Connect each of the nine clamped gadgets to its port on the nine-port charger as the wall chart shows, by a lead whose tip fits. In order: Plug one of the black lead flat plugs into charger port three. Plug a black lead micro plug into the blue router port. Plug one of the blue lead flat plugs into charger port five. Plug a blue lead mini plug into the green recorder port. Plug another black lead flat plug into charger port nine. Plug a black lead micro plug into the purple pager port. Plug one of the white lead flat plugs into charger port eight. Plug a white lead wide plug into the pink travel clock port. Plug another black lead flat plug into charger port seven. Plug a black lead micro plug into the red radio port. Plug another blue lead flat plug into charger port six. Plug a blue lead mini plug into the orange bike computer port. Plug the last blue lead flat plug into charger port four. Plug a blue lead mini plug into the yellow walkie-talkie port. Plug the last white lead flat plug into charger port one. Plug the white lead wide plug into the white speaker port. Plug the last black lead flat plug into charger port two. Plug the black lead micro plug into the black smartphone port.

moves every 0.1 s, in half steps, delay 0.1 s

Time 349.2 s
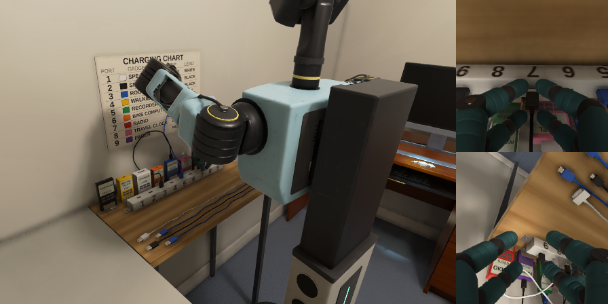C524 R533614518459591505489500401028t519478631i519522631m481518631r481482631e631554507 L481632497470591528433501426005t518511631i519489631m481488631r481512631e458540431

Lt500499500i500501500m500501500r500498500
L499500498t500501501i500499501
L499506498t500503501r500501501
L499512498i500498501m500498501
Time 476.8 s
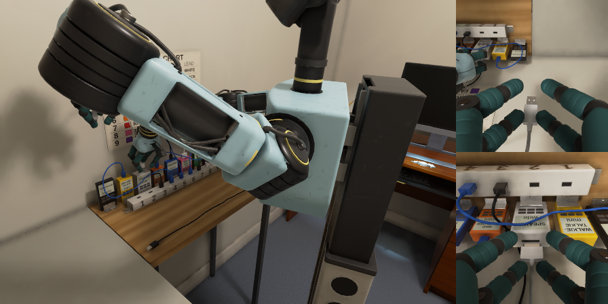C524 R434616463473593526433501426028t519478631i519522631m481512632r481487632e507572498 L424559413470591527433500425016t519516631i519484631m481484631r481512630e469514327

hold
hold
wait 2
R501508502502502501500
R501514502503504503500
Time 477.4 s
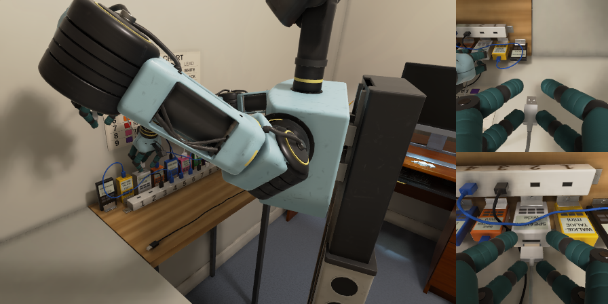C524 R434616463473593526433501426028t519478631i519522631m481512632r481487632e508572498 L424559413470591527433500425016t519516631i519484631m481484631r481512630e469514327

R501514502
hold
hold
hold
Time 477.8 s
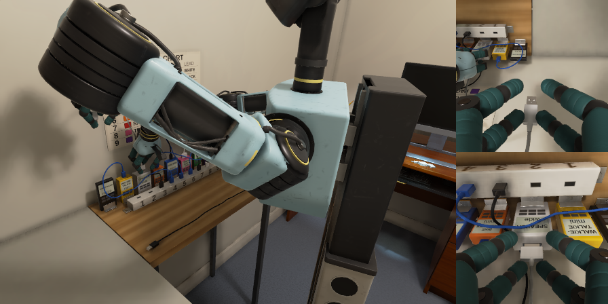C524 R434618464473592527432502427028t519478631i519522631m481512632r481487632e508573498 L424559413470592527433500425016t519516631i519484631m481484631r481512630e469514327

R499500502
R499502504
R497502503
R499504502500498500500
hold
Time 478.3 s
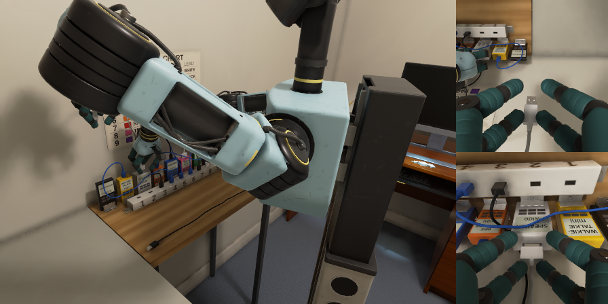C524 R433619464473592527432502427028t519478631i519522631m481512632r481487632e508573497 L424559413470591527433500425016t519516631i519484631m481484631r481512630e469514327

R502506501500496500500
R502506501500500500500
R502506501500504500500
R502506501500502500500
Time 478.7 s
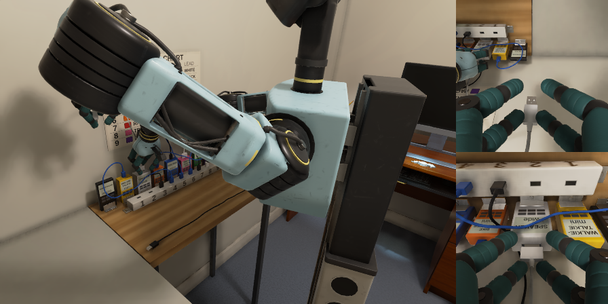C524 R433619464472592527433502426028t519478631i519522631m481512632r481487632e508573498 L425559413470591527433500425016t519516631i519484631m481484631r481512630e469514327

R502506501
hold
R503508503
Re498498499
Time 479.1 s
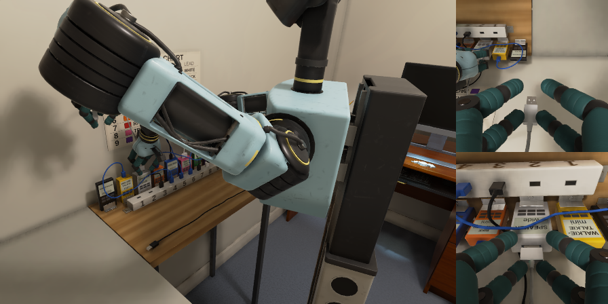C524 R433620464472592528432501427028t519478631i519522631m481512632r481487632e508573497 L425559413470591527433500425016t519516631i519484631m481484631r481512630e469514327

R502508501
R502508501
hold
hold
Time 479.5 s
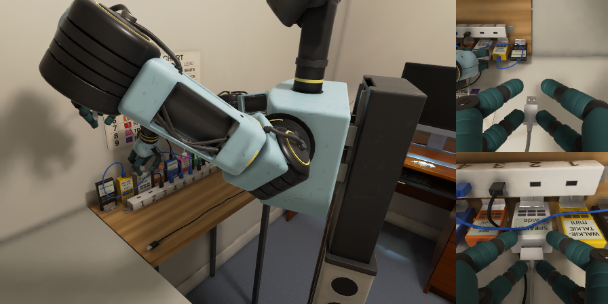C524 R433620464472592528432502426028t519478631i519522631m481512632r481487632e508573497 L425559413470591527433500425016t519516631i519484631m481484631r481512630e469514327

R502508501
R502510501499498498500
R502512501499500498500
R501512502498502499500
R501514502
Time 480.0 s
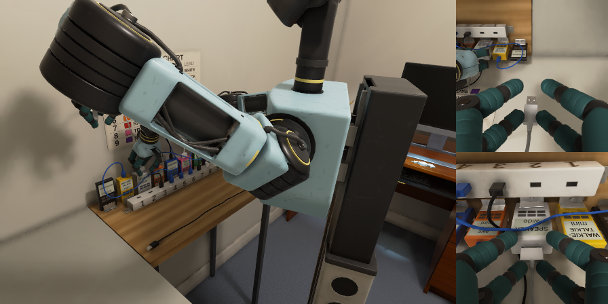C524 R433620464472592528432502426028t519478631i519522631m481512632r481487632e508573497 L425559413470591527433500425016t519516631i519484631m481484631r481512630e469514327

R501514502498500499500
R502512501
R504512501
hold
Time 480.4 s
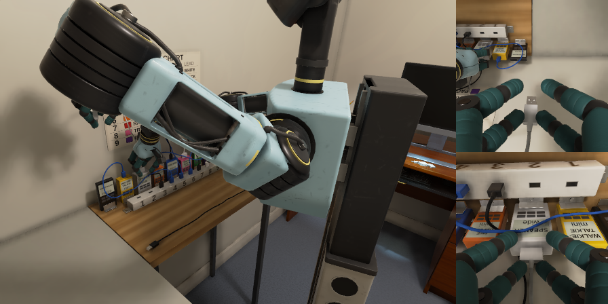C524 R433621464471592527432501426028t519478631i519522631m481512632r481487632e508573498 L425559413470591527433500425016t519516631i519484631m481484631r481512630e469514327

hold
R502506501
R502500501
R502498501
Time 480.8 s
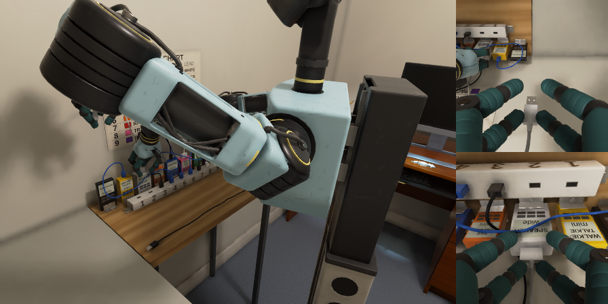C524 R433621464471592527432501426028t519478631i519522631m481512632r481487632e508573498 L425559413470591527433500425016t519516631i519484631m481484631r481512630e469514327

L502498501
R504500501501500498500
hold
hold
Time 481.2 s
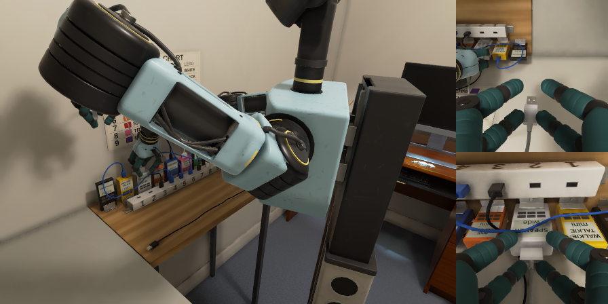C524 R433621464472592527432501426028t519478631i519522631m481512632r481487632e508573498 L424559413470591527433500425016t519516631i519484631m481484631r481512630e469514327

R502500501m500507500r500494500
Rm500509500r500490500
Rm500507499r500491499
Rm500509499r500492500
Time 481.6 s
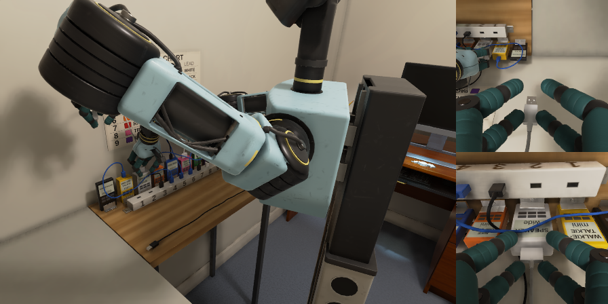C524 R433621464473592527432502426028t519478631i519522631m481516632r481482632e508573497 L424559413470591527433500425016t519516631i519484631m481484631r481512630e469514327

Rm500503500r500499500
Rm500501500r500503500
Rm500498500
Rr500503499
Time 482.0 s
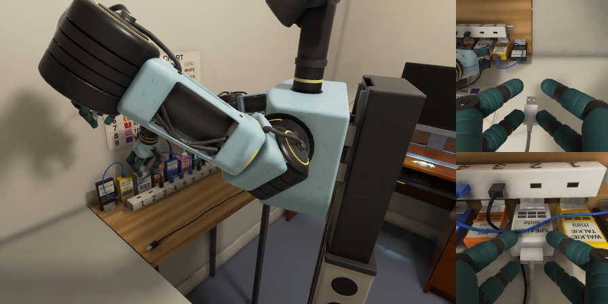C524 R433621464473592527432502426028t519478631i519522631m481521631r481480632e508573497 L424559413470591527433500425016t519516631i519484631m481484631r481512630e469514327

Rm500498500
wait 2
R507464496
R515430490 L505504504
R531400478 L518536516
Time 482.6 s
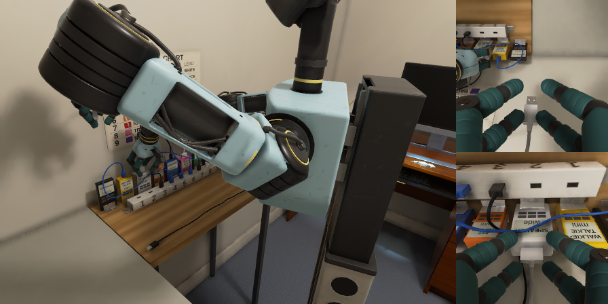C524 R433620464473592527432502426028t519478631i519522631m481518631r481482631e508573497 L424559413470592527433500425016t519516631i519484631m481484631r481512630e469514327

R549398466 L533572530e489506518
R573418455499496498500e499460512 L544598544502500499500e484508527
R595446446497490495500e504450522 L546606549e481510536
R614476445496484491500e512442531 L546610549503502497500e477514543
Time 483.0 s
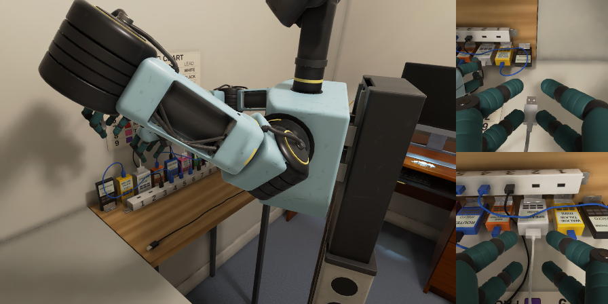C524 R442602457472592526433501425028t519478631i519522631m481518631r481482631e507565500 L429571418470591527434500425016t519516631i519484631m481484631r481512630e467515331

R623494450495478488500e517438534 L544610548e475516549
R627504470496476486500e530450542 L542610548503502497500e473520557
R629510494494476486500e544474550 L540612549e473524563
R620516531494478484500e568496566 L536612550502502499500e474530569
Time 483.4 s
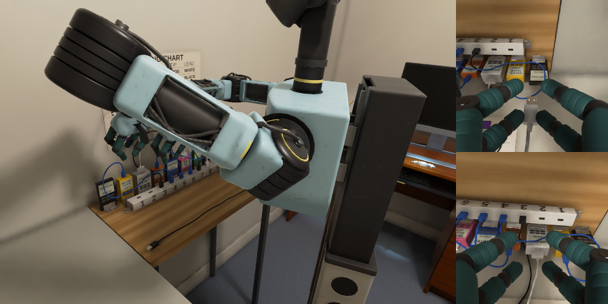C524 R460601450473594522442502418028t519478631i519522631m481518631r481482631e510557505 L436588426471592528433502426016t519516631i519484631m481484631r481512630e464517338

R606520564494476484500 L531612551502502499500e474536574
R585520593494476486500 L520612552504502499500e476546576
R568520611496478486500 L506612552504502499500e476556574
R560520617495478488500 L491610545e474576561
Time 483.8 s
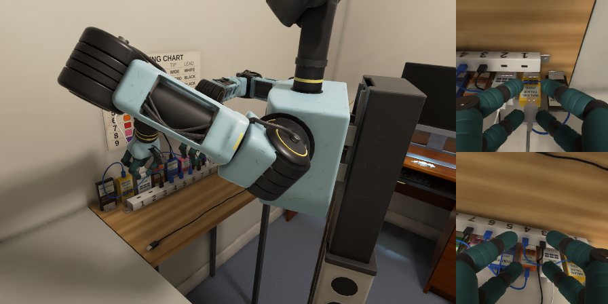C524 R478604458477596515455503411028t519478631i519522631m481518631r481482631e525557518 L441608435473592529433503426016t519516631i519484631m481484631r481512630e460522351

R559520619496478486500 L481602538502502499500e474588547
R565520614495476488500 L480586527
R568520609497476489500 L485566516
R576520605497476489500 L491538508504500501500
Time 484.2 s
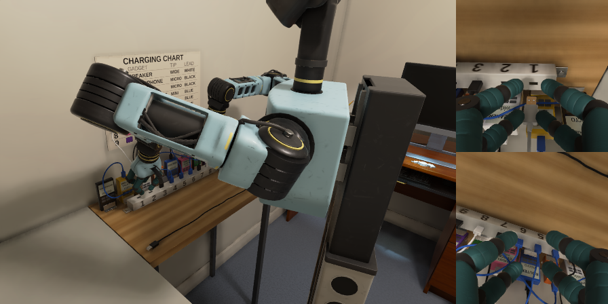C524 R489607479482598508468502405028t519478631i519522631m481518631r481482631e553557528 L438626442474592530432505427016t519516631i519484631m481484631r481512630e456536360

R578520604497476489500
R579520602495476488500
R574518598495478488500 L499500498
R551512567498484491500
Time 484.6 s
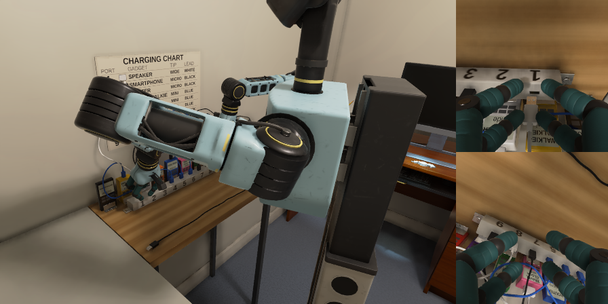C524 R502611497487599503482501402028t519478631i519522631m481518631r481482631e580554526 L437631444474591531432506427016t519516631i519484631m481484631r481512630e455540362

R525506534
hold
hold
hold
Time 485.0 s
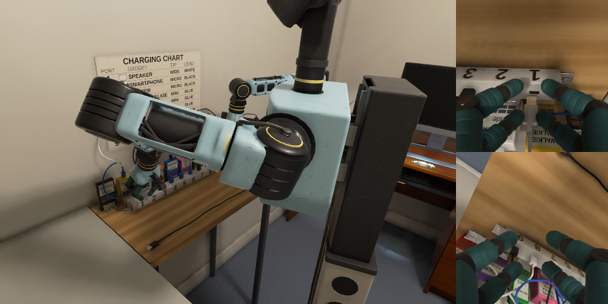C524 R509613506490600501490500401028t519478631i519522631m481518631r481482631e588552523 L437632444474591531432506427016t519516631i519484631m481484631r481512630e455540362

hold
hold
R501498496
hold
hold
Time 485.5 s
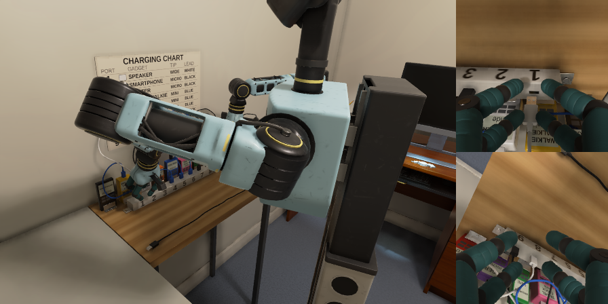C524 R509613506491600501489500401028t519478631i519522631m481518631r481482631e588552523 L437631444474591531432506427016t519516631i519484631m481484631r481512630e455540362

L499506496497500497500
L497514495495500496500
L496516499
L496512501
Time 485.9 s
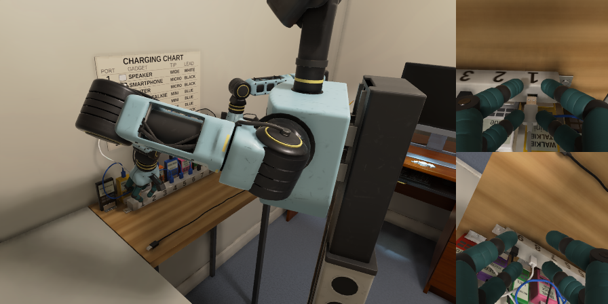C524 R509613506491600502489501401028t519478631i519522631m481518631r481482631e588552523 L437633443475592529432505427016t519516631i519484631m481484631r481512630e455540362

L495508503
L495506503e498516501
L498506501e496520499
L502508499500498500500e496520493
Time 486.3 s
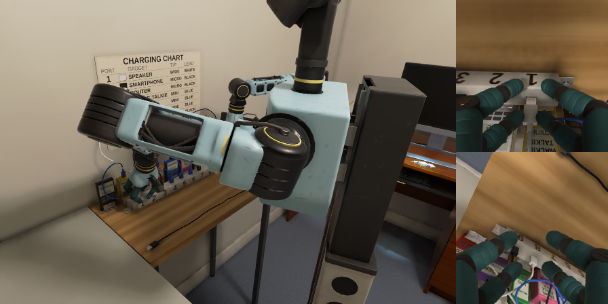C524 R509613506491600501489500401028t519478631i519522631m481518631r481482631e588552523 L436635444475592529432505427016t519516631i519484631m481484631r481512630e455543363

L505510497501492502500
L505512497503488503500
L501510498503502503500
L497510497502518501500
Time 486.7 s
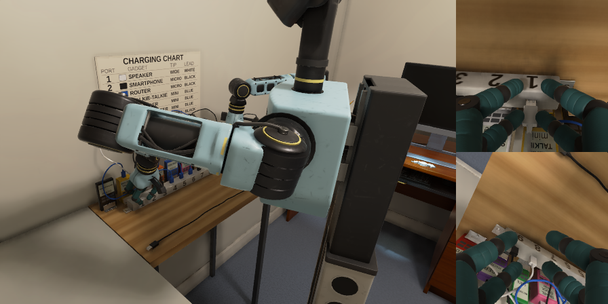C524 R509613506491600502489501401028t519478631i519522631m481518631r481482631e588552523 L436636444473592529435505424016t519516631i519484631m481484631r481512629e454545363

L497506497500512500500
L501506498500494500500
hold
L502504499500496500500
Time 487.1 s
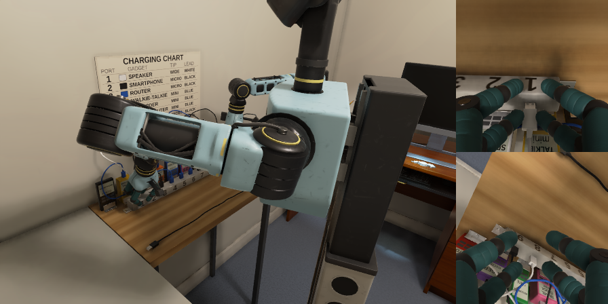C524 R509613506491600502489501401028t519478631i519522631m481518631r481482631e588552523 L435637444474592530433505426016t519516631i519484631m481484631r481512629e454546362

hold
hold
hold
hold
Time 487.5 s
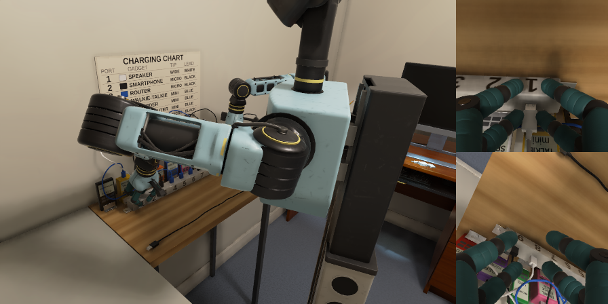C524 R509613506491600502489501401028t519478631i519522631m481518631r481482631e588552523 L435637444474592530433505426016t519516631i519484631m481484631r481512629e454546363

hold
hold
L501502498498502501500
L501502498495500503500
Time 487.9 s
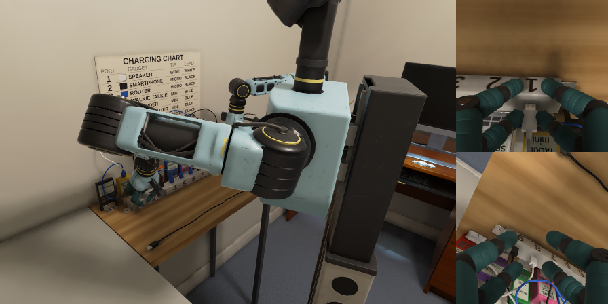C524 R509613506491600501489500401028t519478631i519522631m481518631r481482631e588552523 L436637444474592530432505426016t519516631i519484631m481484631r481512629e454546363

L502502499495488503500
L504502501498480501500
L502502499500490500500
L499502496500508500500
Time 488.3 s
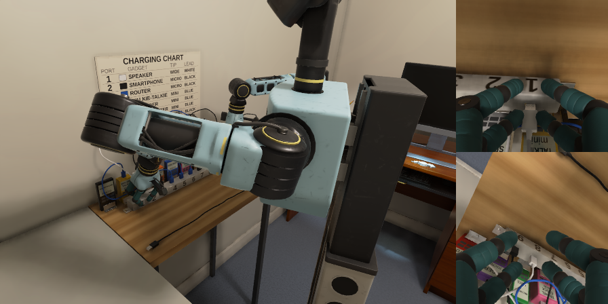C524 R509613506491600502489500401028t519478631i519522631m481518631r481482631e588552523 L436637445471592527437503422016t519516631i519484631m481484631r481512629e454546365

L498502493500522500500
L498502493500524500500
L501502496500510500500
L502504499500490500500e502500513
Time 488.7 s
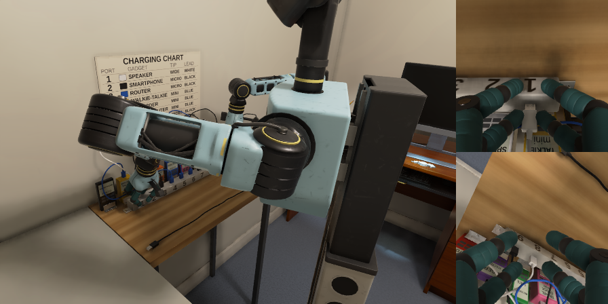C524 R509613506491600501489500401028t519478631i519522631m481518631r481482631e588552523 L435637444473592530429503429016t519516631i519484631m481484631r481512629e454546363

L504504501498476499500e505498524
L506504502498474499500
L502504499500490500500
L499504496500510500500
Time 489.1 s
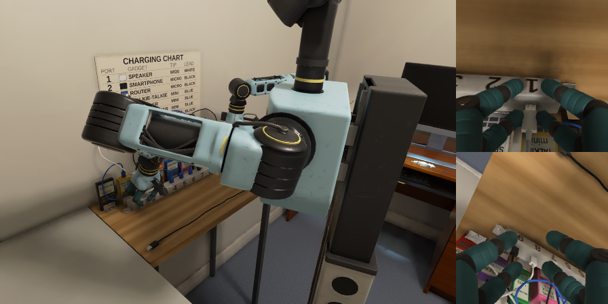C524 R509613506491600501489500401028t519478631i519522631m481518631r481482631e588552523 L436638445470592526438502421016t519516631i519484631m481484631r481512629e455546365

L495504494500524500500
L498504493498524499500
L499504496500508500500
L502504499500490500500
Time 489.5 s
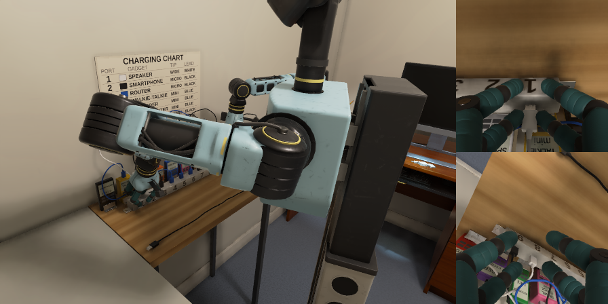C524 R509613506491600502489501401028t519478631i519522631m481518631r481482631e588552523 L435638444473592530430502429016t519516631i519484631m481484631r481512629e454546364

L504502501500478500500
L506502502498476499500
L502502499501490498500
L499502496500508500500
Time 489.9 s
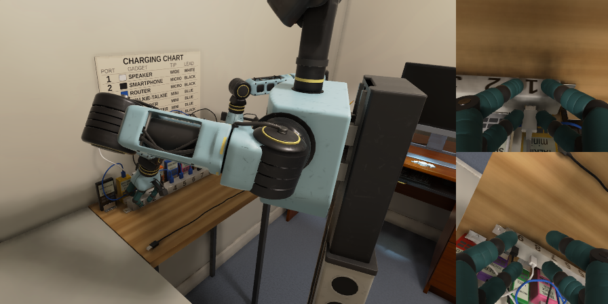C524 R509613506491600501489500401028t519478631i519522631m481518631r481482631e588552523 L436638445470592526438502422016t519516631i519484631m481484631r481512629e455546365

L497504495500522500500
L498504493500524500500
L499504496500510500500e500500500
L502504499500494500500e502498507
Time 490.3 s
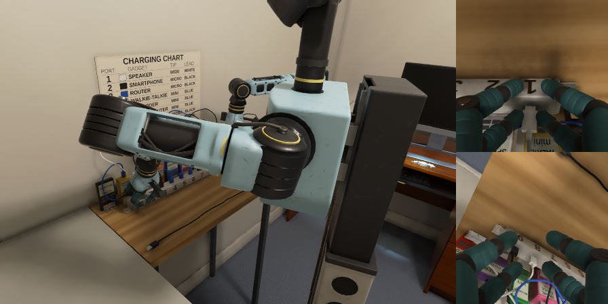C524 R509613506491600502489501401028t519478631i519522631m481518631r481482631e588552523 L435638444473592530430502429016t519516631i519484631m481484631r481512629e454547363

L502502501498488499500e504498516
L502502499
hold
hold
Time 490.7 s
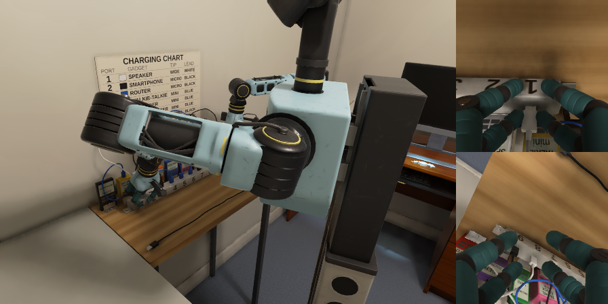C524 R509613506491600501489500401028t519478631i519522631m481518631r481482631e588552523 L436638444472592528433502426016t519516631i519484631m481484631r481512629e454546365

Lm500496500r500507500
Lm500493500r500507498
Lm500491500
Lm500495500r500509499
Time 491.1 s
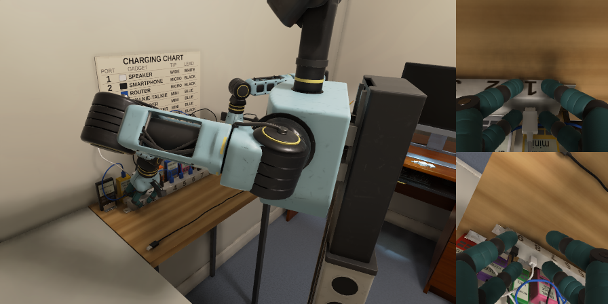C524 R509613506491600501489500401028t519478631i519522631m481518631r481482631e588552523 L436639444472592528433502426016t519516631i519484631m481480631r481516629e454546365

Lm500501500r500504502
Lr500502503
Lr500499503
hold
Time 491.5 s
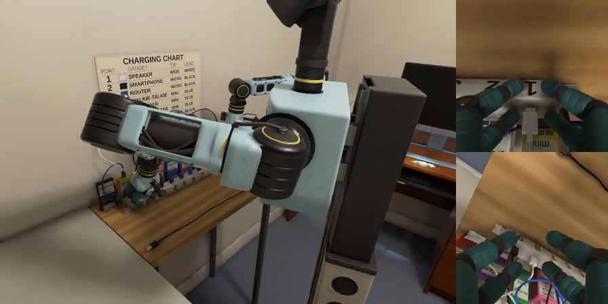C524 R509613506491600502489500401028t519478631i519522631m481518631r481482631e588552523 L436639444472592528433502426016t519516631i519484631m481479631r481521630e454546365

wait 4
L501500496
hold
hold
L502474501499500502500
L501452502499500504500
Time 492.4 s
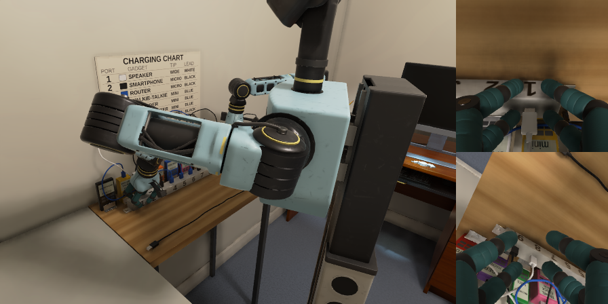C524 R509613506491600501489500401028t519478631i519522631m481518631r481482631e588552523 L436639444472592528433502425016t519516631i519484631m481480631r481520631e454546365

L501454502
hold
L502492499
hold
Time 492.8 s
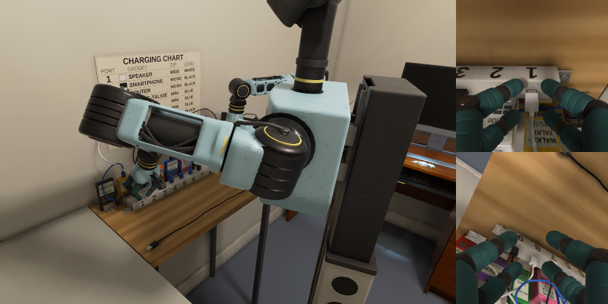C524 R509613506491600501489500401028t519478631i519522631m481518631r481482631e588552523 L436632445470592527433500425016t519516631i519484631m481480631r481520631e455543364

hold
Lt500495500i500505500m500505500r500495500
Lm500510500
Lt500495500i500505500m500504500r500495500
Lt500497500i500503500m500505500r500495500
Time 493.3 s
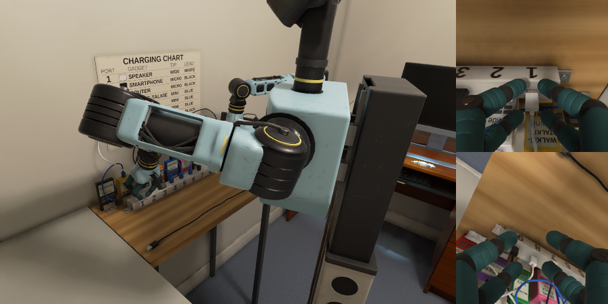C524 R509613506491600501489500401028t519478631i519522631m481518631r481482631e588552523 L436632445470592527433500425009t519512631i519487631m481485631r481516631e455543364

Lm500503500r500495500
Lt500498499i500502499m500502499r500498499
Lt500495498i500508497m500508497r500493497
Lt500501500i500501500m500501500r500498500
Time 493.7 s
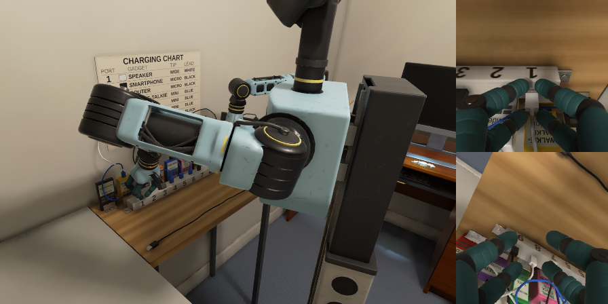C524 R509613506491600501489500401028t519478631i519522631m481518631r481482631e588552523 L436632445470592527433500425004t519510631i519490631m481488631r481512631e455543364

L501500498t500501501i500499501
L501506498
L501512498
L501520496
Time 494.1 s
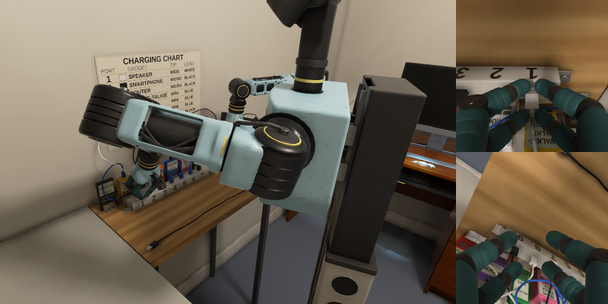C524 R509613506491600501489500401028t519478631i519522631m481518631r481482631e588552523 L436633445470592527433500426003t519510631i519490631m481490631r481510631e455543364

L501524496
L501524496m500500501
L501518498
L501504498
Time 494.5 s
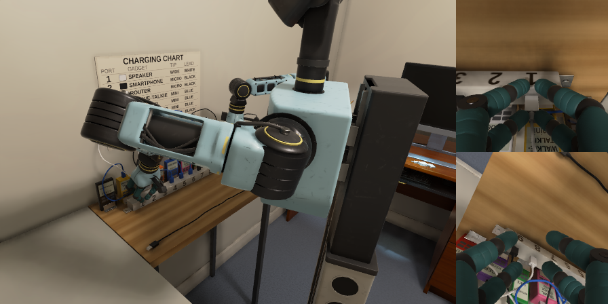C524 R509613506490600502489501401028t519478631i519522631m481518631r481482631e588552523 L436635445470591528433500426004t519510631i519490631m481490630r481510630e455544364

L501496498r500500501
Lm500500501
Lr500500501
hold
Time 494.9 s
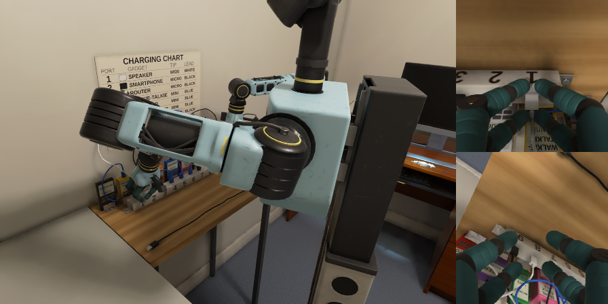C524 R509613506491600501489500401028t519478631i519522631m481518631r481482631e588552523 L436634445470591527433500426004t519510631i519490631m481490631r481510631e455544364

hold
Lt500513500i500491500m500492499r500508499
Lm500493499r500507499
Li500491500
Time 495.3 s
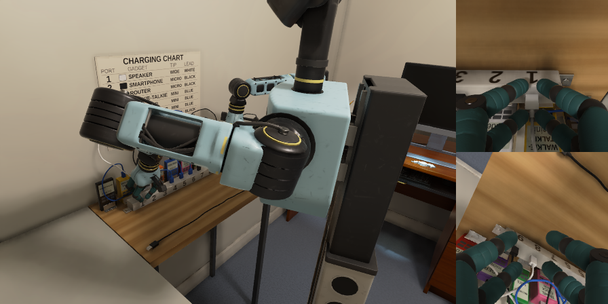C524 R509613506491600501489500401028t519478631i519522631m481518631r481482631e588552523 L436634445470592527433500426018t519519632i519485631m481485631r481515631e455544364

Li500493500m500491500r500509500
Li500495500
Lm500495501r500505501
Lm500498500r500502500
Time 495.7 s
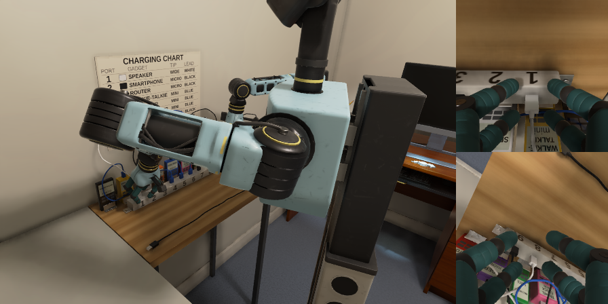C524 R509613506491600501489500401028t519478631i519522631m481518631r481482631e588552523 L436634445470592527433500426028t519523631i519479631m481478631r481522631e455544364

hold
hold
L504464493t500494500i500506500m500505500r500495500e502474492
L510432488498500499500
L510416486487508501500
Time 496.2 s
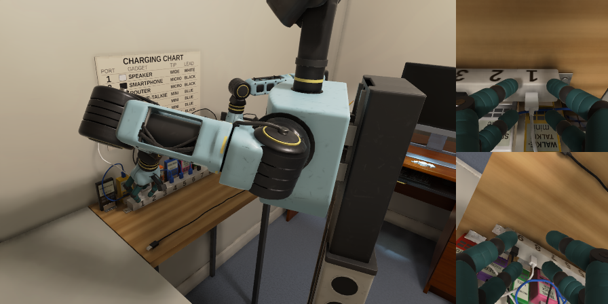C524 R509613506491600501489500401028t519478631i519522631m481518631r481482631e588552523 L436632444470592527433500425024t519520631i519480631m481479631r481521631e455543364

L513422485475516499500t500497499i500504499m500504499r500496499
L513432485468524497500t500493498i500511497m500510497r500490497
L513438485464526496500t500499500i500500499m500501500r500499500
L514444479461528497500i500498501
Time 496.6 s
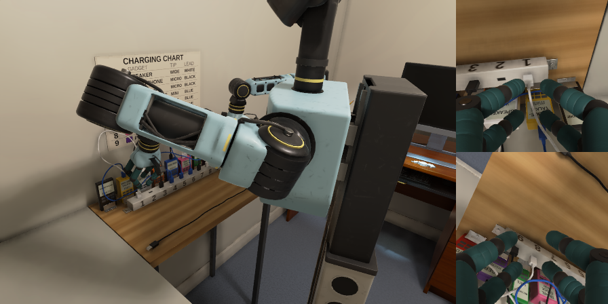C524 R509613506491600501489500401028t519478631i519522631m481518631r481482631e588552523 L438619442473595517427491433010t519514630i519487630m481486630r481514630e456535362

L516450473461528497500t500503501
L519464462461526497500i500497501e513476518
L520478454461526497500e512480516
L519492449461526497500e510486517
